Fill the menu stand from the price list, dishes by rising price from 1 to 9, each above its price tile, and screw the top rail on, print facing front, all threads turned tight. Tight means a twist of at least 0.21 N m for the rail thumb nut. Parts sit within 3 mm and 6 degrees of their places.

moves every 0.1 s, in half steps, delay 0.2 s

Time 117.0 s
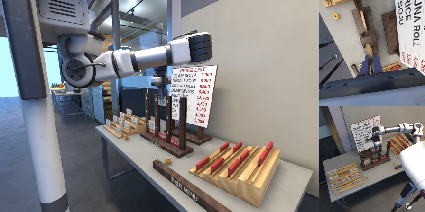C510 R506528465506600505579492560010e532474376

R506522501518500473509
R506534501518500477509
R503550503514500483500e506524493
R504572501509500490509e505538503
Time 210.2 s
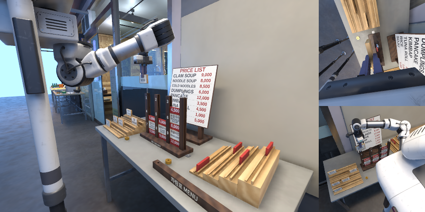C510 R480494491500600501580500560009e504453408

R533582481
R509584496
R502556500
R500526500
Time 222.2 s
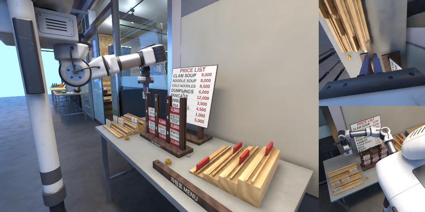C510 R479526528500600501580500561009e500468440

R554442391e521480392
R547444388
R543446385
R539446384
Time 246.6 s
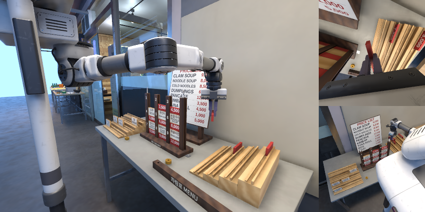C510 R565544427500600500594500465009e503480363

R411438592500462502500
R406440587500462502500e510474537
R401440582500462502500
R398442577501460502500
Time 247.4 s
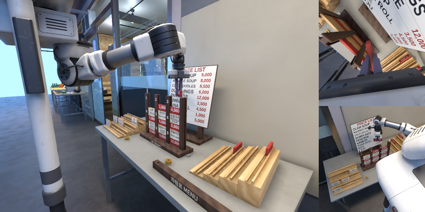C510 R526518465500600500597500523009e506467377

R388444566500464502500
R392452565500464502500
R414496552500472500500
R440544535500480500500
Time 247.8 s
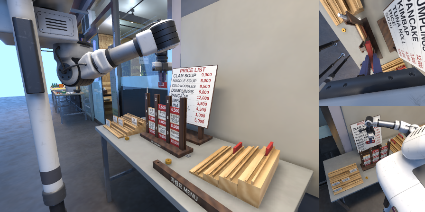C510 R503506478500600500588500547009e506461389

R471564518
R490552506501496502500
R500528500
hold
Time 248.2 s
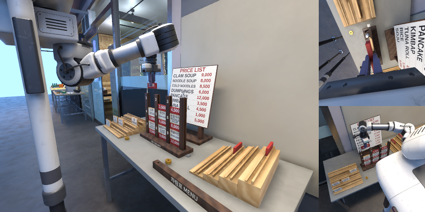C510 R490510486501600500580500560009e507461398

hold
hold
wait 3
R500506502505500503500
R499512504510500509500
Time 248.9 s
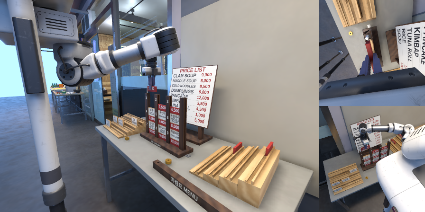C510 R490514486500600500580500560009e508463398

R500516502510500509500
R500516500507500506500
R503518497
R503518495500500498500
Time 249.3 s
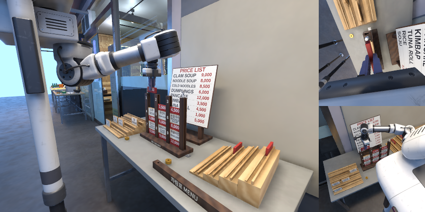C510 R490516486496600505580500560009e509467395

R502526499493500494500
R500536502486500491500
R500544502488500491500
R500540500
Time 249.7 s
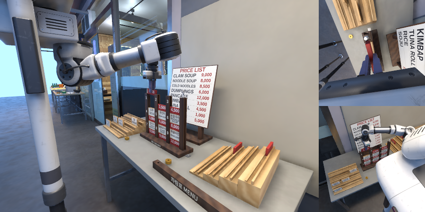C510 R490520486496600505580500560009e509468395

R500524498
hold
hold
R500500500
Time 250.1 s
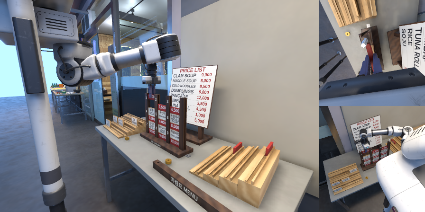C510 R490527486500600500580500560009e509469398

hold
R500506500
R500518500
R500536500
R500556500
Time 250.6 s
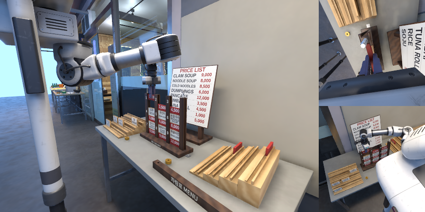C510 R490528486500600500580500560009e509469398

R500560500
R500548498
R500528498
hold
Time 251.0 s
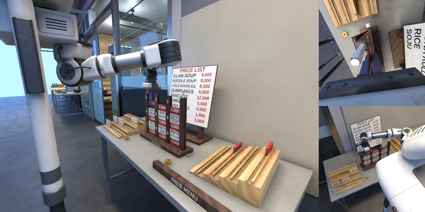C510 R490538486500600500580500560009e510474399

R500504500
hold
hold
R502504500500500500522
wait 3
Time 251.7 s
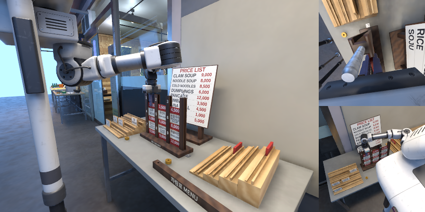C510 R490540486500600501580500560009e511476398

hold
hold
hold
hold
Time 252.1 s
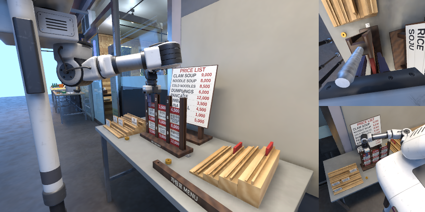C510 R490541486500600500580500560031e511476398

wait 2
R500484500
R500464500
R500432500
R500406500
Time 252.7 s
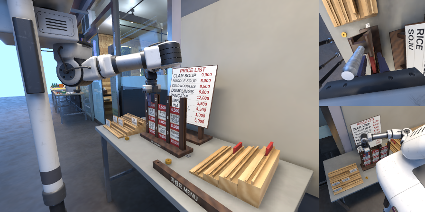C510 R490539486500600500580500560031e511475398

R498382501
R495376505
R478392526
R459422552
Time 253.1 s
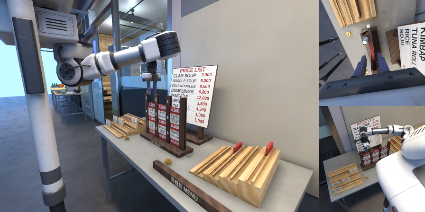C510 R490523486500600501580499560031e509467398

R441480577
R435534587
R432566589
R434572589e488534604
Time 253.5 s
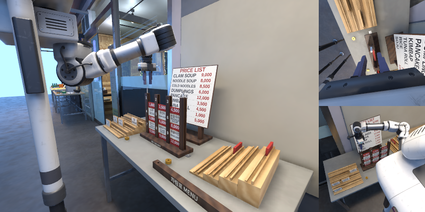C510 R481508497500600500580500560031e506458408

R434574589
R434574589
R434572589
R432572589
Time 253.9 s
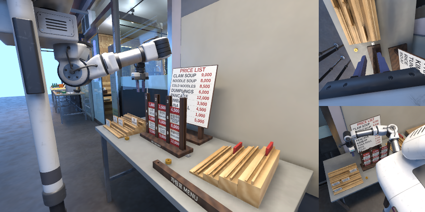C510 R469521513500600499580500560031e503464430

R432574589
R434574589
R434574589502498500500
R435574587
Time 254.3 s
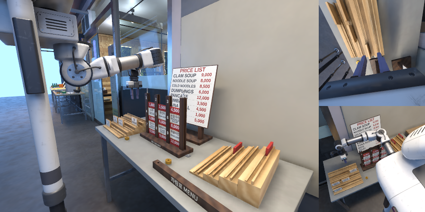C510 R454537532500600499580500560031e495471450

R444578575
R455578559
R475566537
R490548516
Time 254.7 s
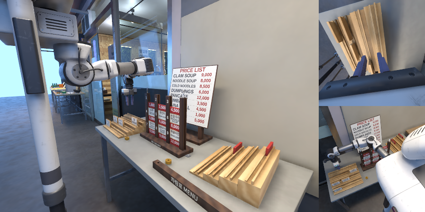C510 R441552548500600499579500561031e482481467

R501524504
hold
hold
R500500500
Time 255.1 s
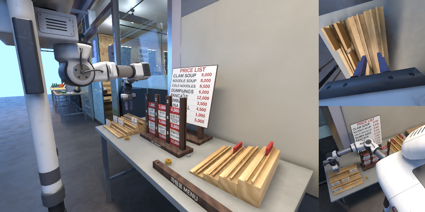C510 R439561552500600500579500561031e477486472

hold
B496498500
B485494500
B469488499
B457483498
B452481498
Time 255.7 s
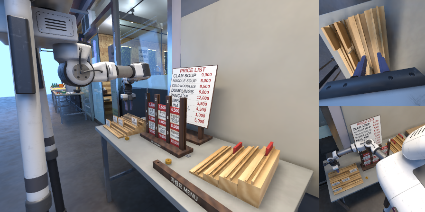C510 R438561550500600500579500561031e476487470

B456482499
B467487499
B484494499
hold
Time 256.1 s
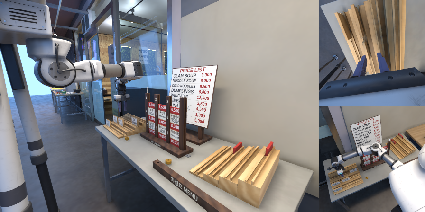C510 R429560533500600500579500561031e467487453

hold
hold
hold
hold
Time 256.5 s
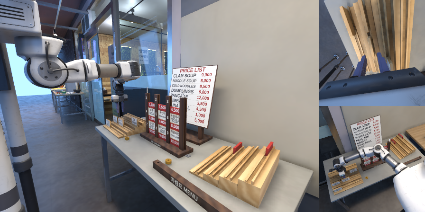C510 R427561530500600500580500561031e465487449

hold
R500516500
R500528498
R500538498
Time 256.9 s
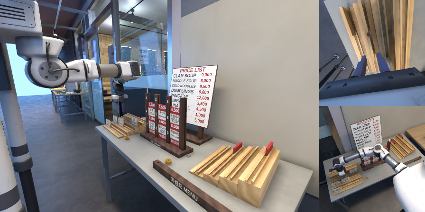C510 R427561530500600500579500561031e465487449

R502536500
R500524500
R500510500
hold
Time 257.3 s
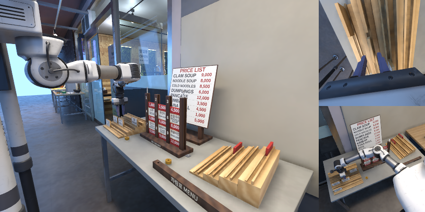C510 R427567529500600500579500561031e465490449

hold
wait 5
R498510500
R498522501
R498538501
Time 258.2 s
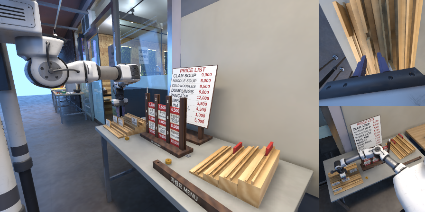C510 R427568529500600500579500561031e465490449

R500546502
R500544500
R500532500
hold
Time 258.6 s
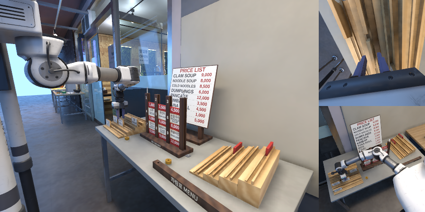C510 R427575529500600500580500561031e463494450

R500506500
hold
hold
R500500500500500500469
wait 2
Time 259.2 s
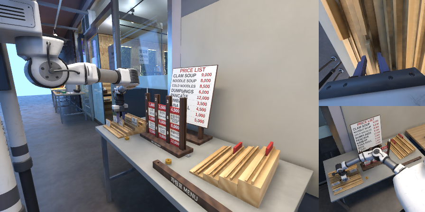C510 R427579529500600500579500561031e463496450

hold
hold
hold
hold
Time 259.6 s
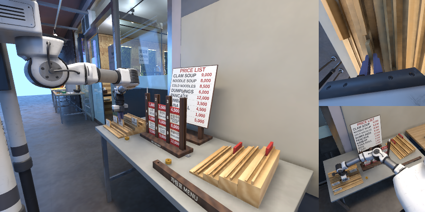C510 R427579529500600500579500561009e463496450

hold
R500484500
R500464500
R503430497
R508404492
R522382485
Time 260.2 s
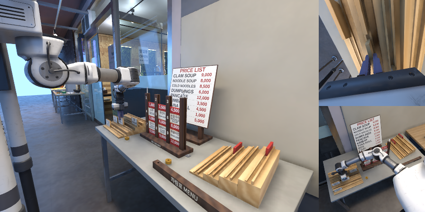C510 R427576529500600500580500561009e463495450

R535378473
R552384463
R564394453
R574402445
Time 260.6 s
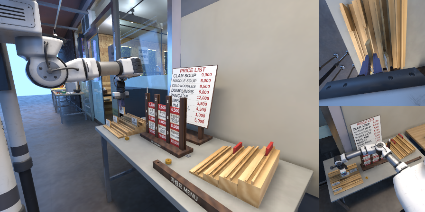C510 R432551526500600500580500561009e469483446

R579408442
R581410441
R583412441
R581412441
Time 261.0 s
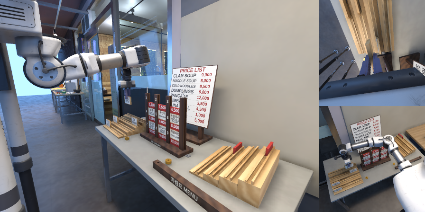C510 R445534517500600500579500561009e478472433

R581412443
R581410443
R581410441
R581412441
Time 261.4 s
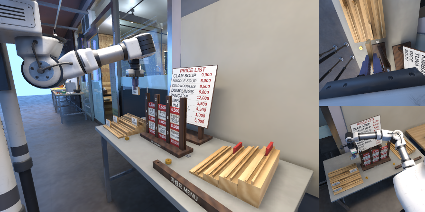C510 R462516505500600500580500561009e485463418

R583416441
R586440440
R583476441
R561536459
